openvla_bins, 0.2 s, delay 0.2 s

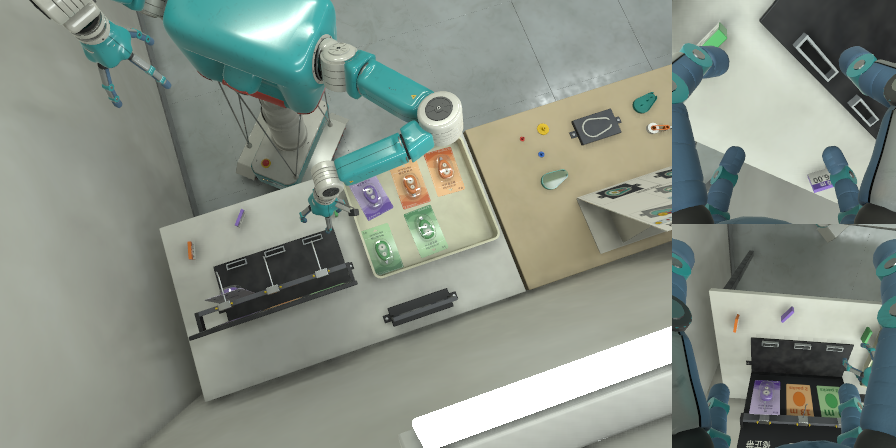R -409 -308 757, -1 15 99, 93 37 -5, 126, tips 0 -73 123, 72 0 123, 0 72 123, -72 0 123. L -42 -27 1092, -10 37 92, 34 88 -32, 90, tips 0 52 123, 51 0 123, 0 -51 123, -51 0 123. Base. Camera 1201, 0 -15 -99

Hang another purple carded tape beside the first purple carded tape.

128 128 128 128 128 128 255 128 128 128 128 128 128 128 128 128 128 128 128 159 115 139 139 142 159 181 128 128 128 128 128 128 128 128 128 128 128 128 128 128 128
